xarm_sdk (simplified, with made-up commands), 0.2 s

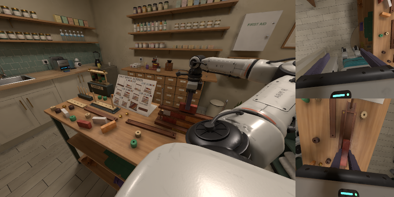R 122 -646 191, -1 1 -100, -1 -100 -1, 25. L 363 84 492, 0 0 -100, 0 -100 0, 128. Base. Head -63 29. Camera 112 -82 525, 40 -78 -48, -89 -45 0
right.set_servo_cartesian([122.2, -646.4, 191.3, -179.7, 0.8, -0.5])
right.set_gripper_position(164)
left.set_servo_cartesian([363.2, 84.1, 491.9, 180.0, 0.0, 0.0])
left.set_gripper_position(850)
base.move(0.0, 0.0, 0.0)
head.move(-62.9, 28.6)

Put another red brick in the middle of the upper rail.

right.set_servo_cartesian([122.0, -646.2, 181.7, -179.7, 0.7, -0.6])
right.set_gripper_position(3)
left.set_servo_cartesian([363.0, 84.6, 491.9, 180.0, 0.0, 0.0])
